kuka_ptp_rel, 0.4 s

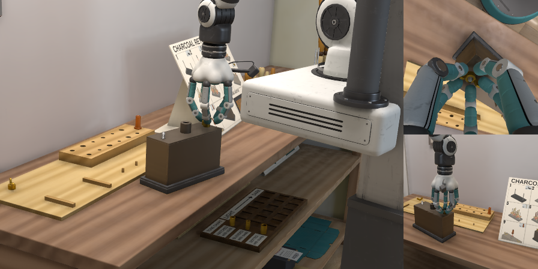R joints 10 24 129 0 27 -86, 451 -68 145, 0 0 -100, 24 97 0, 24, tips 0 -20 147, 19 -6 147, 12 16 147, -12 16 146, -19 -6 146. Torso joints 745. Base. Camera -531 1188 580, 60 -75 -29, -77 -64 6

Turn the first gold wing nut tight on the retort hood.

PTP_REL {A1 -0.23, A2 0.58, A3 -0.06, A4 0.11, A5 -0.31, A6 21.05}
